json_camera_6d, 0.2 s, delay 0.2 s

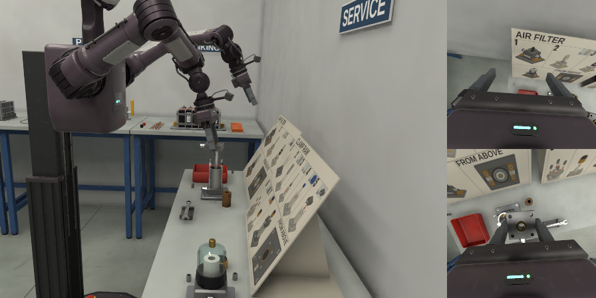R -32 -17 1188, 22 96 19, -14 22 -96, 57. L 119 -199 1464, 42 88 23, 4 23 -97, 110. Base. Camera 462, 4 -97 -23
{"right": {"position": [-0.032, -0.017, 1.188], "rotation": [0.965, -0.185, -0.185, -0.143, 0.220, -0.965], "gripper": 0.057}, "left": {"position": [0.119, -0.199, 1.464], "rotation": [0.907, -0.418, -0.058, 0.044, 0.229, -0.972], "gripper": 0.110}, "base": [0.000, 0.000, 0.000]}

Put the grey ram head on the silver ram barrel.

{"right": {"position": [-0.025, -0.023, 1.247], "rotation": [0.974, -0.221, -0.049, 0.004, 0.235, -0.972], "gripper": 0.047}, "left": {"position": [0.119, -0.200, 1.464], "rotation": [0.907, -0.418, -0.059, 0.043, 0.230, -0.972], "gripper": 0.110}, "base": [0.000, 0.000, 0.000]}
